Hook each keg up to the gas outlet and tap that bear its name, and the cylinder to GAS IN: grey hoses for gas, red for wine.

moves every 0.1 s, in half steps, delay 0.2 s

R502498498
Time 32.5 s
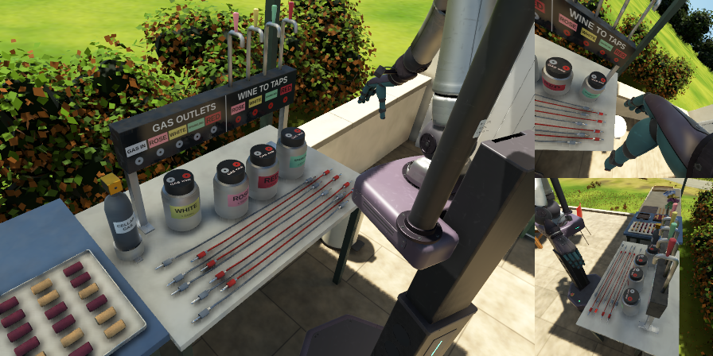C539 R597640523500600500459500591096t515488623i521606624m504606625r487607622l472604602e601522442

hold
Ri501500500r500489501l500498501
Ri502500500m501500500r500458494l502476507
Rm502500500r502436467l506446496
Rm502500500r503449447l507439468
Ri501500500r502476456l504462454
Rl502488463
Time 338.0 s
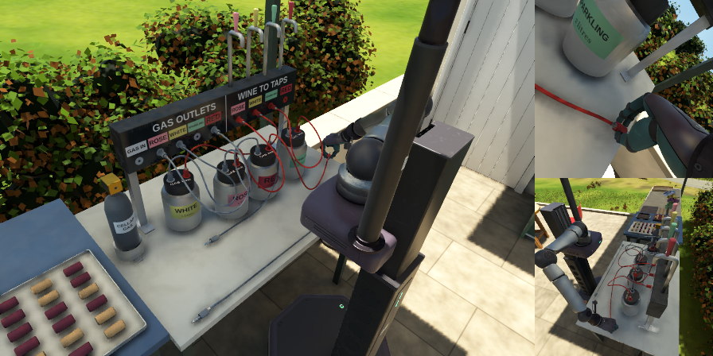C539 R588740593504598517411495545013t515532624i524559626m506561625r490543556l478542551e630631515

R542528406492516498500
R532544430
R518540458
R508526478t501514496i499492497m499494498
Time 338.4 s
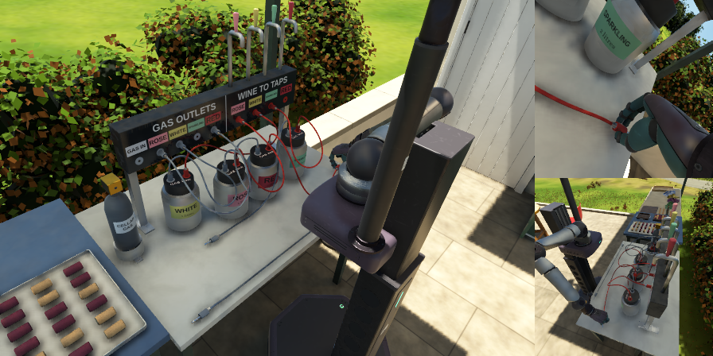C539 R596743575507599512418499557012t515532624i523558626m507560625r490543556l478542551e641625503

Rt501513496m499495498
hold
Rt501516495m500494497
Rt501517494i498491496m500493497
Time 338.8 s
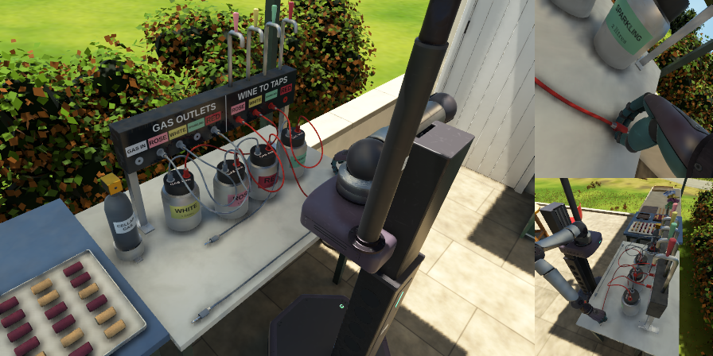C539 R597747572507599512418499557013t514532624i524558625m506561625r490543556l478542551e643628502

Rt501516495i498492497
Rt501506498i499496499m500497499
Rt500499500i500501500m500501500
Rt500497500i500503500m500503500
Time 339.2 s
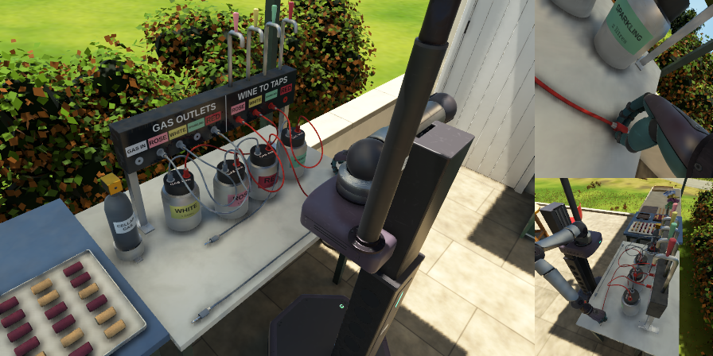C539 R597747572507599512418499557013t514532624i523559625m506561625r490543556l478542551e643628502

Rt500495500i500505500m500505500
Rt501494500i500508500m500507500r500498504l500499503
Rt501497500i500506500m500504500r500499503
Rr500498507l501498506
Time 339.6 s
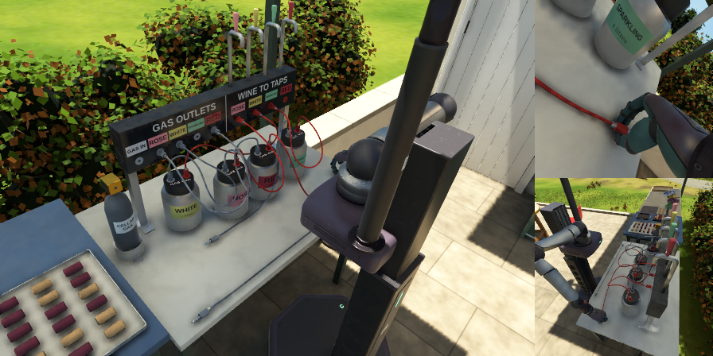C539 R597747572507599512418499557021t514528624i524563625m506565625r490543556l478542551e643628502

Rr500500504l500499503
Rr500500504l501498503
Rr500500502l501499503
Rr500500502
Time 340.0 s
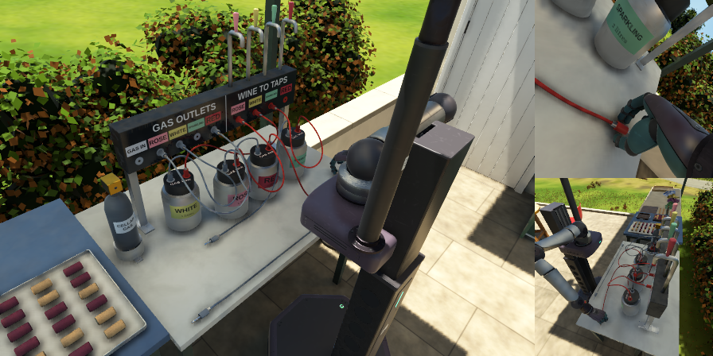C539 R597747572507599512418499557027t515526624i524568625m506568625r490541562l478540556e643628502

Rr500500502l500500502
hold
Rr500499501l500500501
Rr500499501
hold
R500500500
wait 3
R498490498t500501500i500499500
R498480498t501506499i500497500m500498500r500500499l500500499
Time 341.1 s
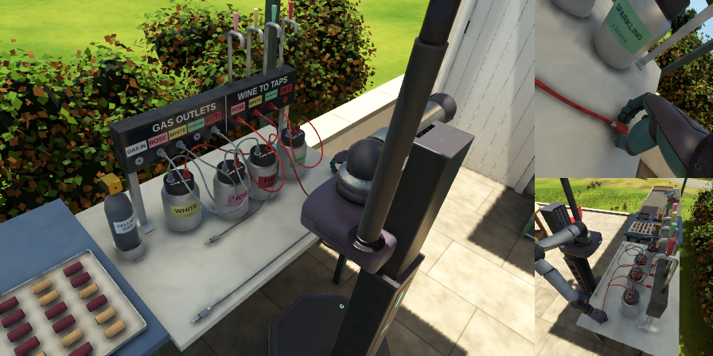C539 R597747572507599512418499557027t515526624i524568625m506568625r490540566l479539560e643628502

R500464500t501513497i499494498m500495498r500500497l501500498
R500452500500502500500t502518494i499491497m500492497l501500497
R502436500500508500500t500499500i500499500m500500501r500500501l500500501
R502426498498518500500t500499501i500499501m500500501r500500501l500501500
